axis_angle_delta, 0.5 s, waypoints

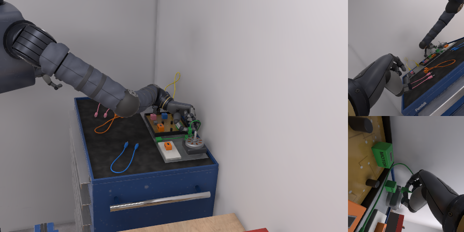R 566 -453 64, -35 -78 -51, 88 -46 10, 1, tips 17 35 107, 19 57 109, 6 45 63, -10 43 56, -22 42 51. L 367 114 123, 50 -55 -67, -45 50 -74, 8, tips 17 -30 106, 18 -64 108, 6 -43 74, -10 -40 66, -21 -39 60. Base. Camera -522 -1375 841, 65 61 -45, 70 -71 6

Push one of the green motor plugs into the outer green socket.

right position: 0.2 0.1 -0.5; rotation: -0.04 -0.93 0.35 2.4; gripper: 0.1; thumb: 0.3 2.3 -1.5; index: 0.5 -2.1 -1.7; middle: 0.0 0.0 0.0; ring: 0.0 -0.1 0.0; little: 0.0 0.0 0.0
left position: 0.0 0.0 0.0; gripper: 0.9; thumb: 0.0 0.0 0.0; index: 0.0 0.0 0.0; middle: 0.0 0.0 -0.1; ring: 0.0 -0.1 -0.1; little: 0.0 0.0 0.0
base: 0.0 0.0 0.0
